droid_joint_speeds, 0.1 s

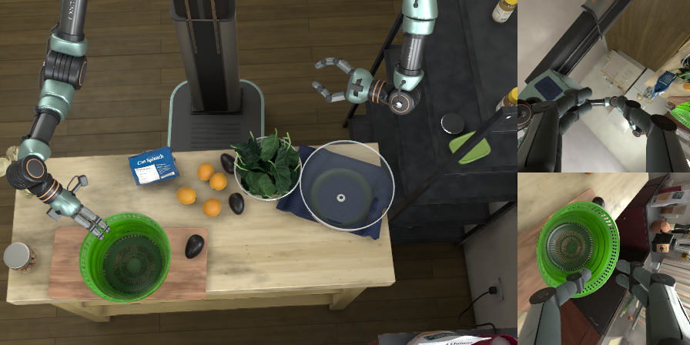R joints 39 15 67 51 -82 -62, 697 -222 1151, 41 58 -70, 35 61 71, 35, tips 0 -27 145, 12 25 147, -12 25 147. L joints -51 111 92 -8 91 -16, 288 350 1224, -41 -88 -25, 77 -19 -61, 34, tips 0 26 146, 12 -25 147, -12 -25 147. Torso joints 930. Camera 1072 192 2655, -33 0 -94, -1 100 0

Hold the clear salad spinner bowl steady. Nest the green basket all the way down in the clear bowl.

[-0.27, 0.18, 0.07, 0.24, 0.20, 0.03, 0.73, 0.000, 0.000, 0.000, 0.000, 0.000, 0.000, 0.000, 0.000, 0.000, -0.34, -0.15, -0.11, 0.22, -0.02, 0.24, 0.73, 0.000, 0.000, 0.000, 0.000, 0.000, 0.000, 0.000, 0.000, 0.000, 0.000]
